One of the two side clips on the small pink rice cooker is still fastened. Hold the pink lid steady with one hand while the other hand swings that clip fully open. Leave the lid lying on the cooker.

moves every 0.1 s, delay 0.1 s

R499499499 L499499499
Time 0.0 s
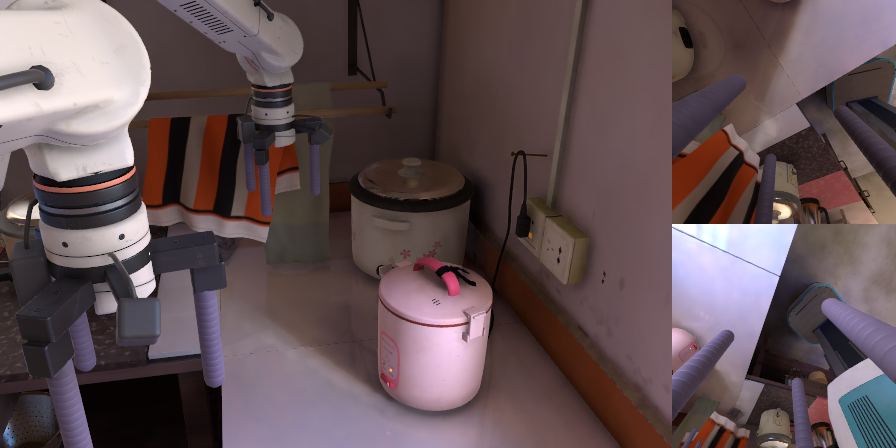C525 R457584343500600500480500402116e413515256 L475603488500600500480500402116e423491419

R503499506502500499500 L504499495500499500500
R510500518505501497500 L512499490500497500500
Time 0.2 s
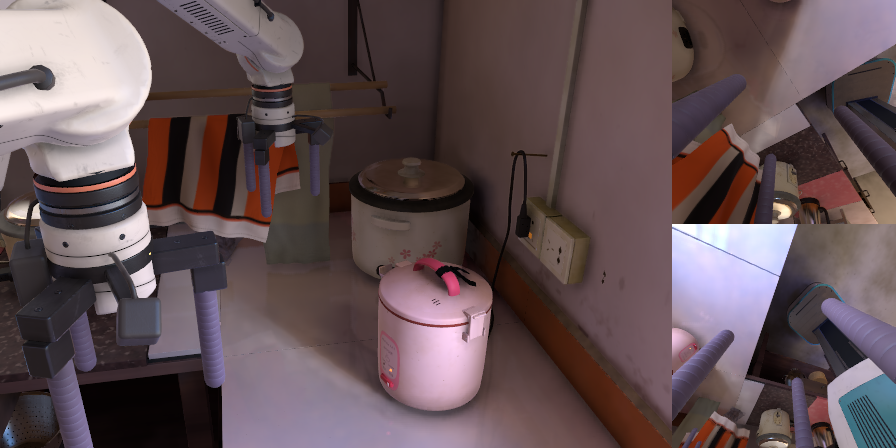C525 R457584344500600500480500402116e413515256 L475603488500600500480500402116e423491419

R518502531509502496500 L522499484500494500500
R525504541513502494482 L530500478500493500500
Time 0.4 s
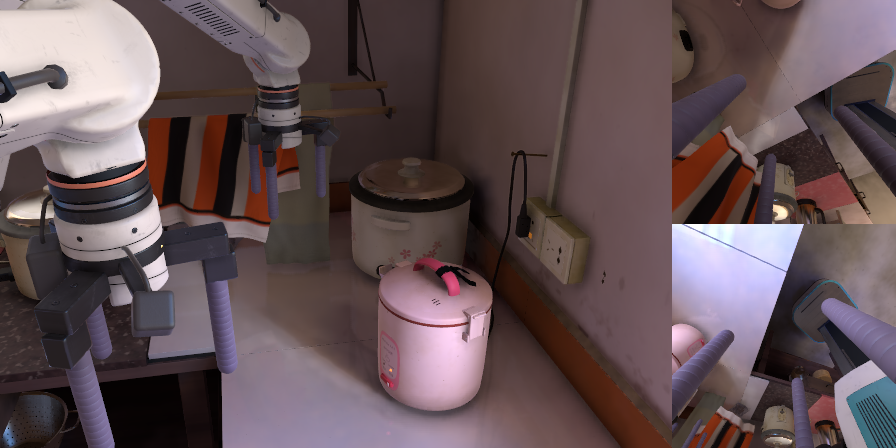C525 R460584349503600505479505402116e415516257 L478603485500600500483500401116e425492418

R529506547514503493500 L534501474500492500500e518512484
R529508548515503493462 L534501474500492500500e519513484
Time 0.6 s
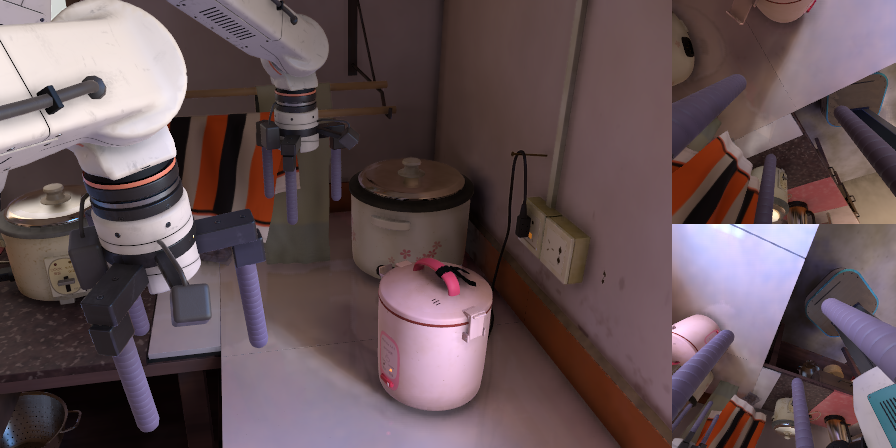C525 R467585359507599515478516404116e419519259 L486604480499600500489500401116e427494415

R529509548515503493500 L533501475500492499500e518513486
R528510547515503492462 L533502475500491499500
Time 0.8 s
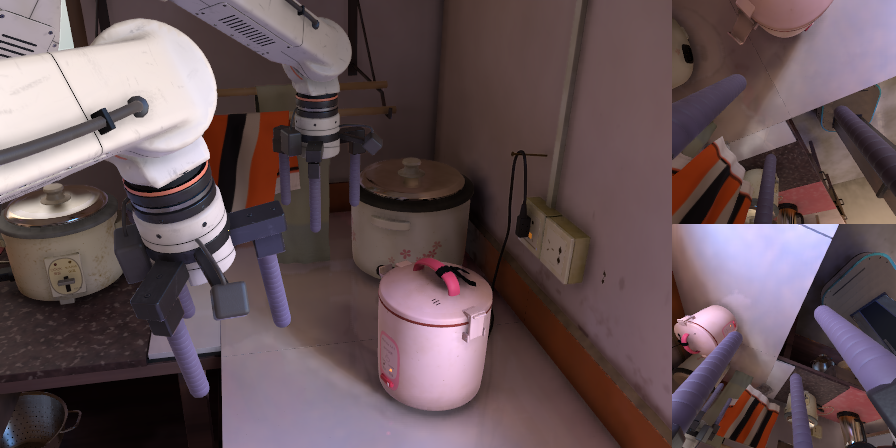C525 R473587369512596525476527407083e424523263 L494604475499600500495500400116e431497411

R527512547515502492500 L533502474500491499500
R528513547515502492478 L534503474500492499500
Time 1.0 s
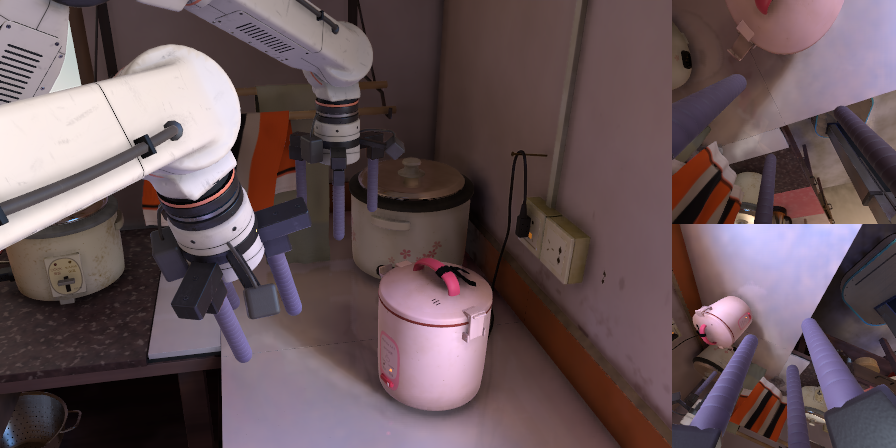C525 R480590380518592534476538410059e429528267 L502605469499600500502500400116e435499408

R529514547516503492500 L534503474500492500500
R528515546516503493477 L534504475500492500500e519519493
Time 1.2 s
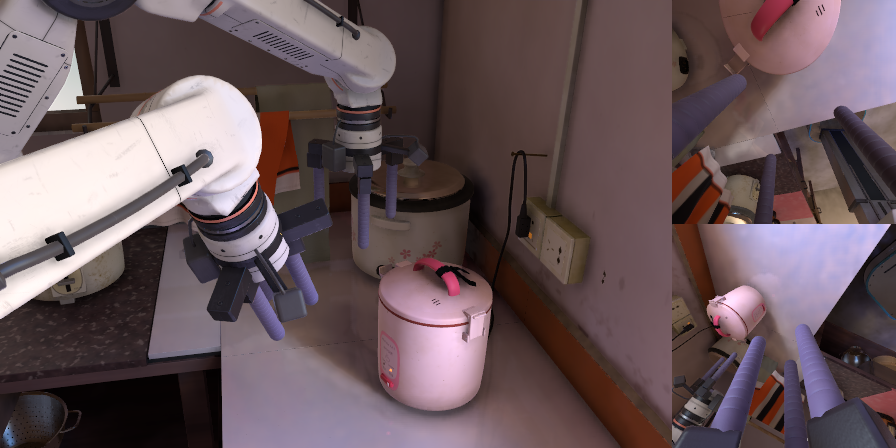C525 R486593390523587543477548415039e434533271 L509606463500600501509501400116e438502406

R528515545515503493500 L534505475500492499500e519520493
R527515545515503492489 L533505475500492499500e519520494
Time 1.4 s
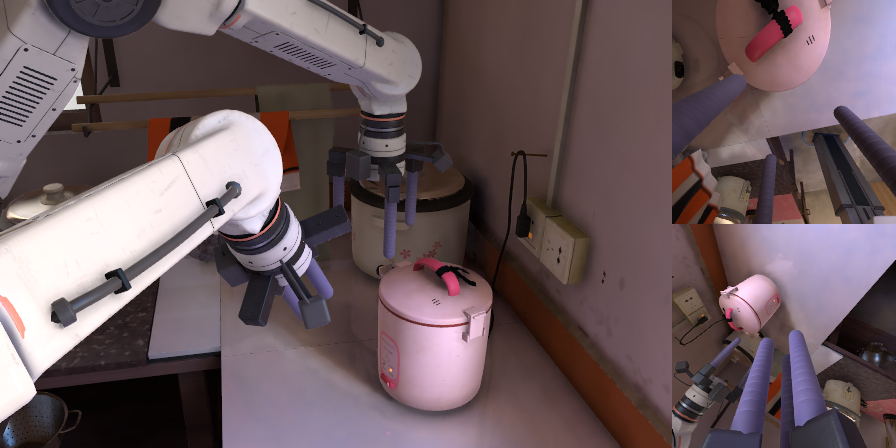C525 R493597401528581552478558422020e438540275 L517607458499600501515501401116e442506404

R527516545515503492500 L533505474499492499500e519521496
R527516544515503492500 L533506475499491499500
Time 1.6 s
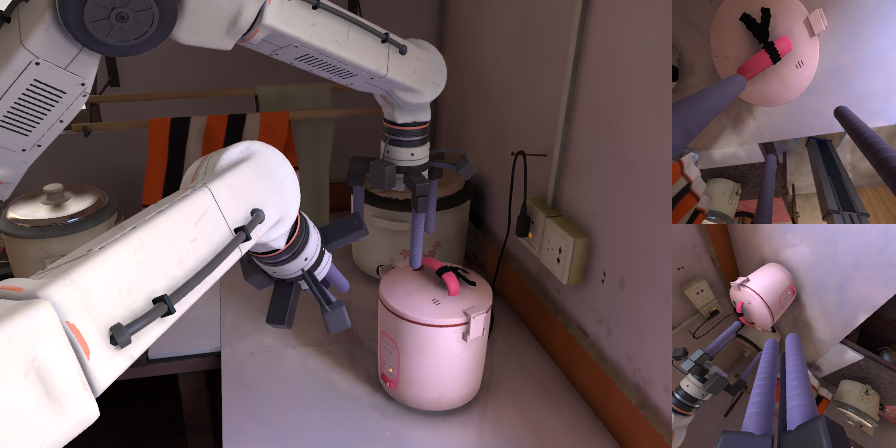C525 R499600411533573560479567429012e441546280 L525609452499600501521501402116e445510403

R527516544515503492500 L533506475500491500500
R527517544516503492500 L533507475500492500500
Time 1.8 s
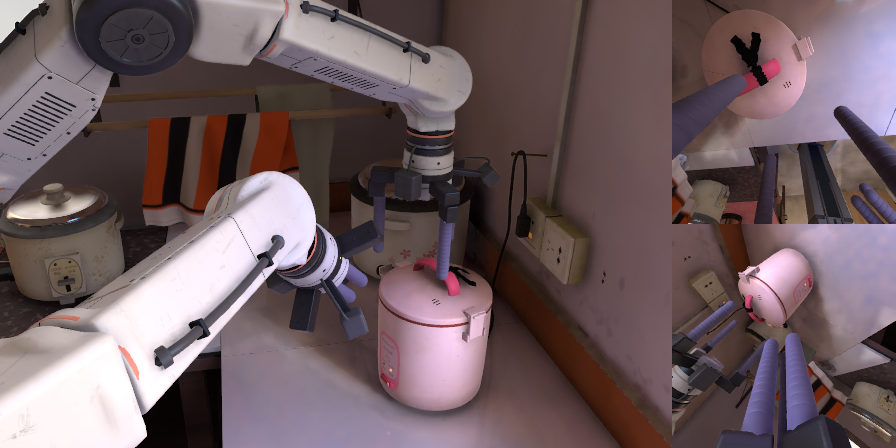C525 R506604420538565566482575437012e444553286 L533610447499600500528500404116e449514402

R527517543516503492500 L534508475500492499500
R526516543515503492500 L533508475500492499500
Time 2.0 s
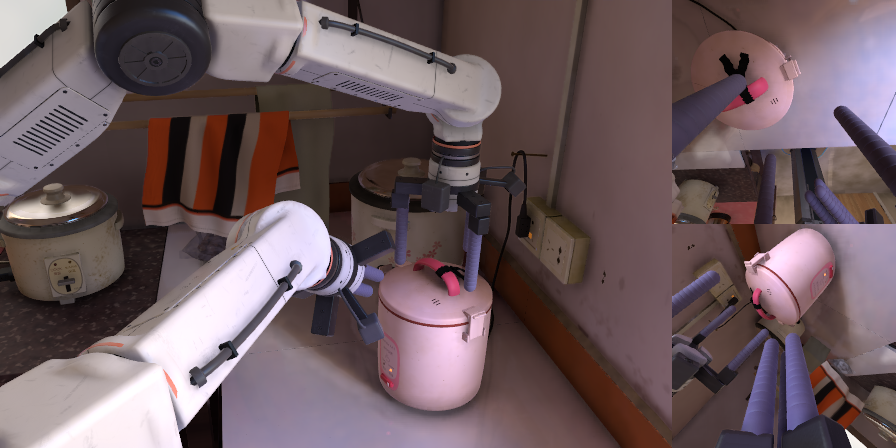C525 R512608430543555572485583446012e446561292 L540612442499600500534501406116e453519402

R525514541514503492500 L530508476500492499500
R523512536513503493500 L527509479500493499500e518532504
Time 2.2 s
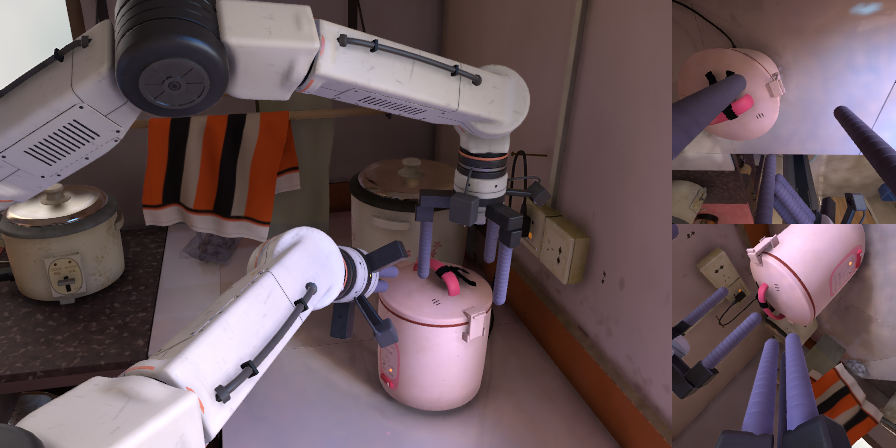C525 R518612440547545576488589455012e447570300 L548614436499600500540501408116e457525403

R518509529511502494500 L522507483500494499500
R512507521508502496500 L515505487500496499500
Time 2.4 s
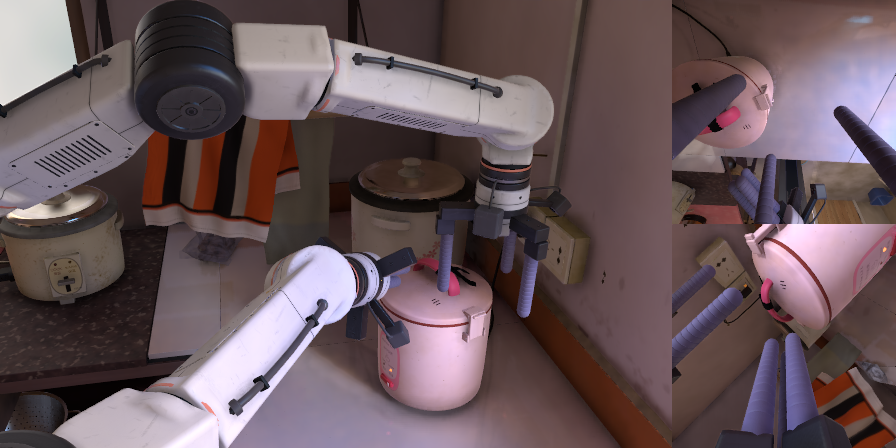C525 R523615448549536579491593464012e447579308 L554617432499600500545501411116e460531403

R507502511505502497500 L507502492
R501500503
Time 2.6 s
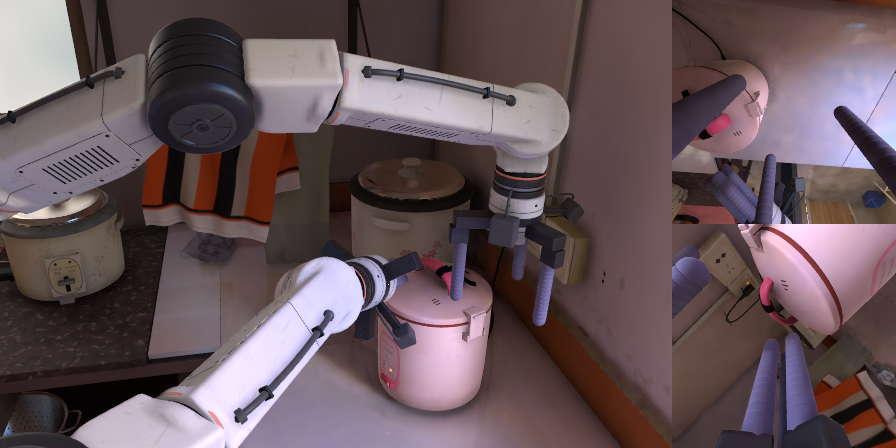C525 R526616452551531580493595468012e445586314 L557618430499600501547501412116e462535404

L499498499
R498498499
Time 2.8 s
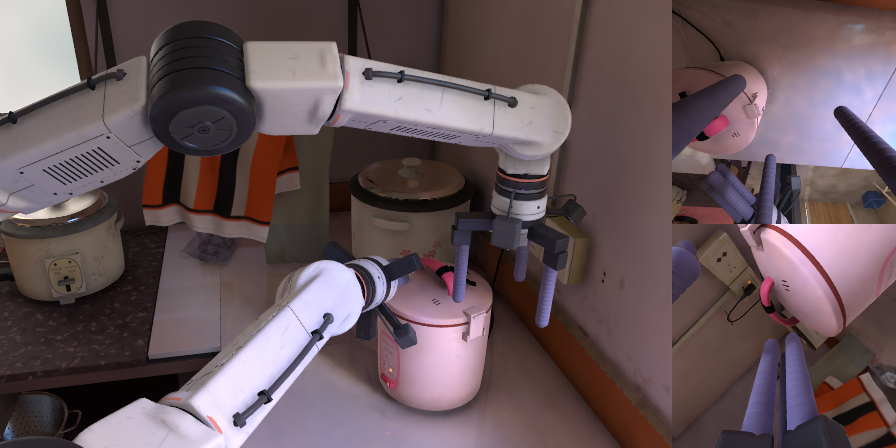C525 R526617452552529580494595469012e445588315 L557618429500600500547501412116e463535404

L498499500500499500500
R498503506501499497500 L497505501
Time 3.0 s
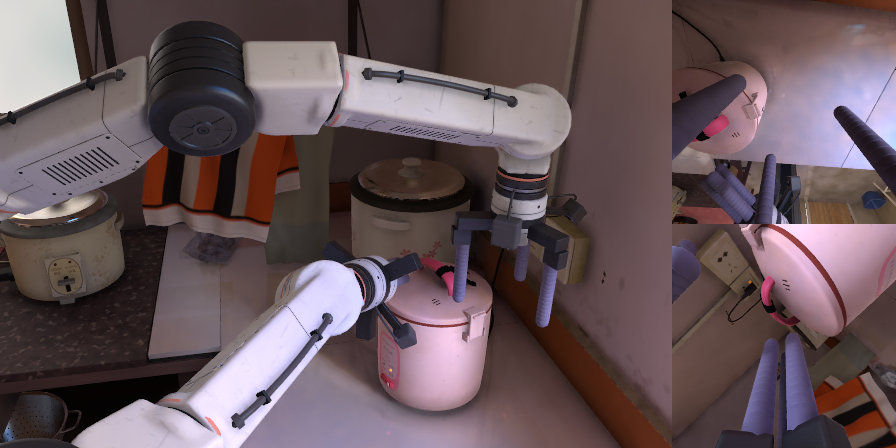C525 R526616452552529580494595469012e445588315 L558618429500600500547500412116e463536404

R498510515503498493500 L494514504
R498516516503499493500 L493520505499500500500
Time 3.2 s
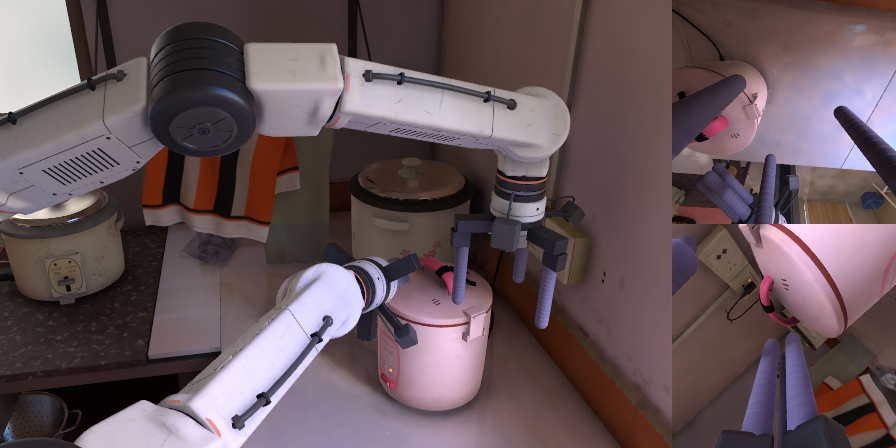C525 R526618454552527581497595470012e444589317 L557620430500600500548500412116e463536404

R499519510 L495521504
R499518503501500499500 L497518501
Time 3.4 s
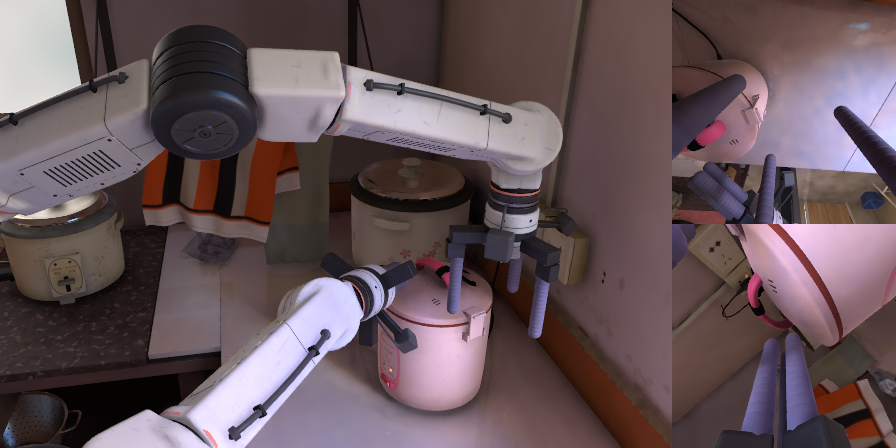C525 R526622458553523582501596472012e442596321 L556625431500600499548500412116e463537404

R499517499 L498514499
R498513498 L499510498
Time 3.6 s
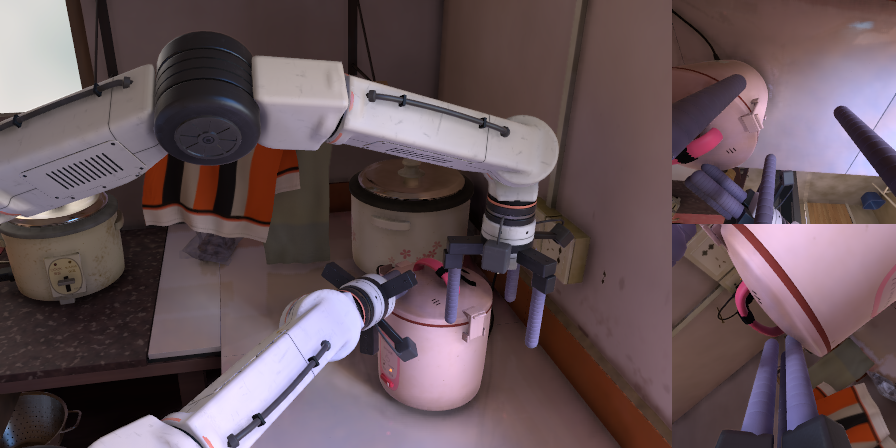C525 R526625459552522582502596473012e441598323 L556629432500600499548500412116e464538404

R498515498 L500508498
R499516499 L503509497
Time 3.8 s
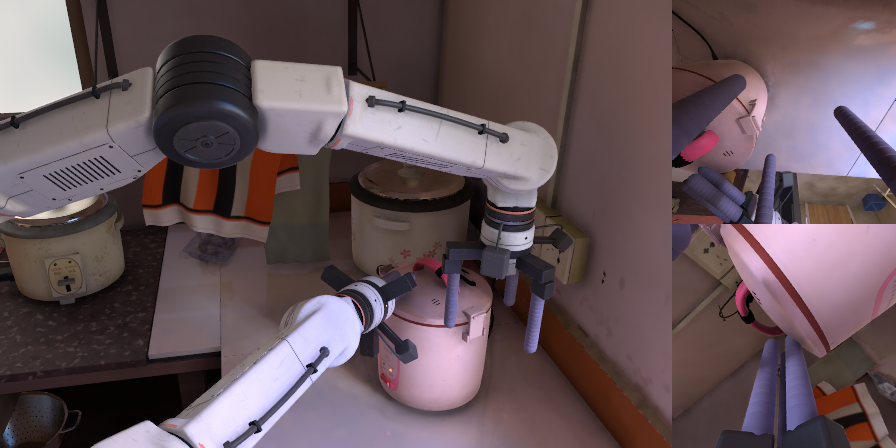C525 R526625459553520583504597474012e440600324 L556630431500600500548500412116e465539404

L505509495
R499516500 L506509493
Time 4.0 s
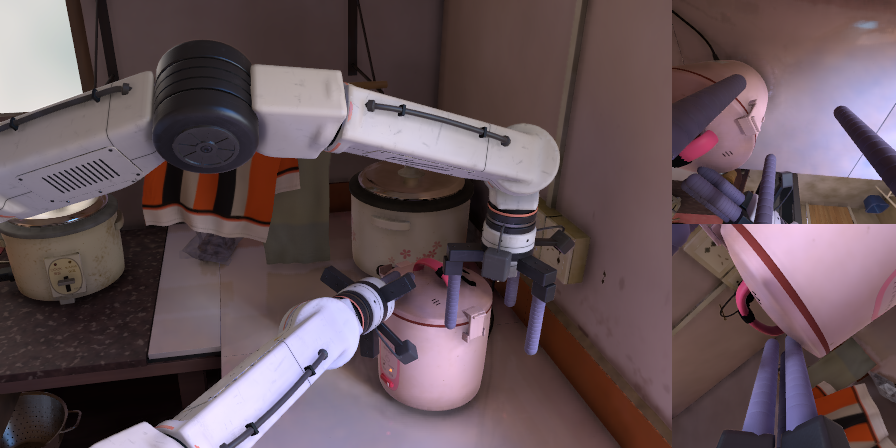C525 R526625459553519583505597475011e439601325 L556630431499600502548502412116e465541404

L507508493
R499516501 L508507492
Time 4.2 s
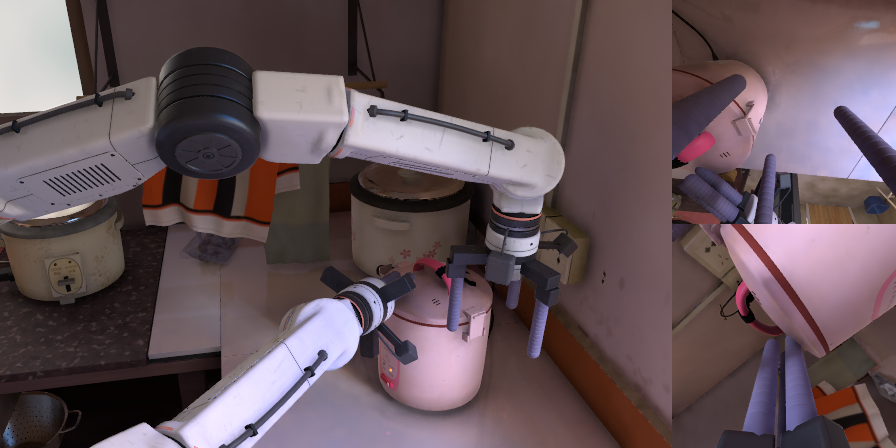C525 R526625459553519583505597475011e439601325 L556631430498600503548503412116e466543404

L510506489
L510506486
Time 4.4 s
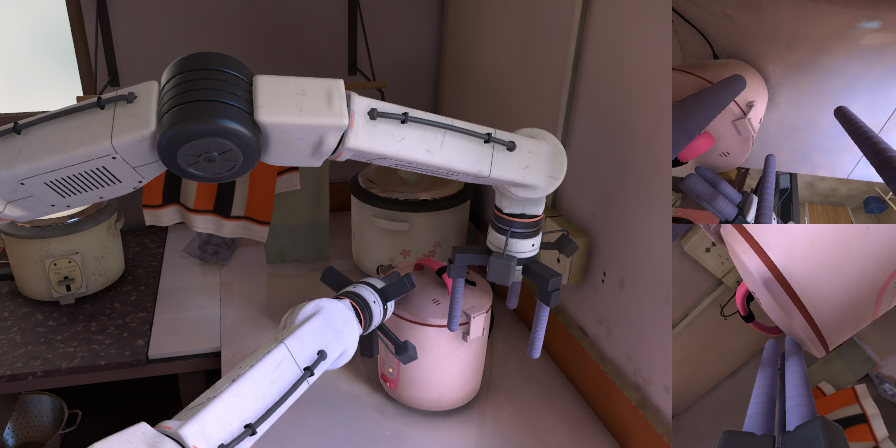C525 R526625459553519583505597475011e439601325 L557631430498600503549504413116e466544405

R498515502 L511506484
R498516501 L512505480
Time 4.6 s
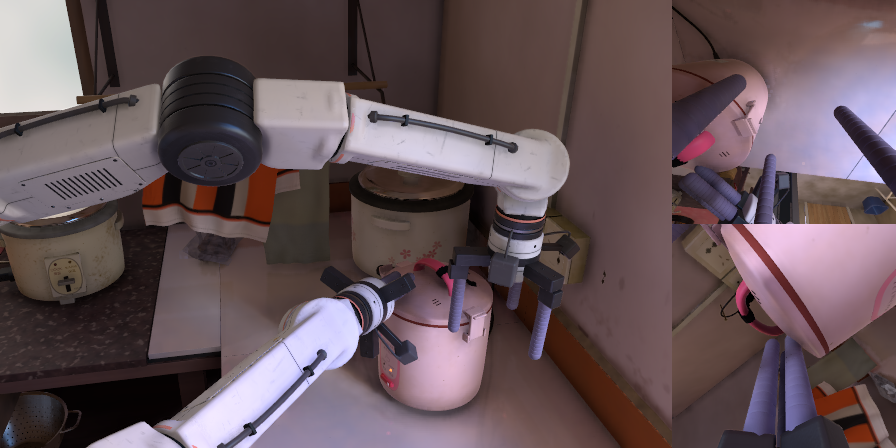C525 R526625458553519582505597475010e439601325 L557631430497600504549505413116e467545405

R498516502 L512505478
R500516500 L508508484
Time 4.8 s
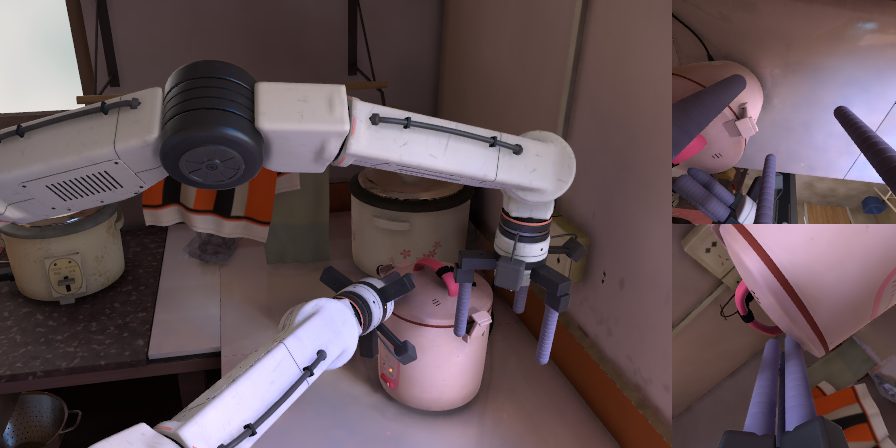C525 R526626459553519583505597475011e439601325 L559631425498600502548503412116e467546405

R500515497 L503505493
R501515496 L502505494
